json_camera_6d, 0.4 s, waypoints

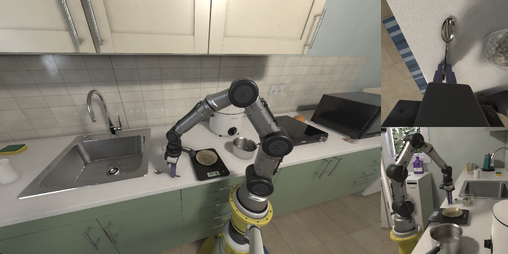R -85 235 635, -9 87 49, 19 -47 86, 7. Camera 524, 0 -88 -48
{"arm": {"position": [-0.085, 0.235, 0.635], "rotation": [-0.977, -0.174, 0.125, 0.194, -0.470, 0.861], "gripper": 0.007}}

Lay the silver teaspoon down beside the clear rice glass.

{"arm": {"position": [-0.084, 0.236, 0.635], "rotation": [-0.977, -0.167, 0.129, 0.194, -0.472, 0.860], "gripper": 0.028}}
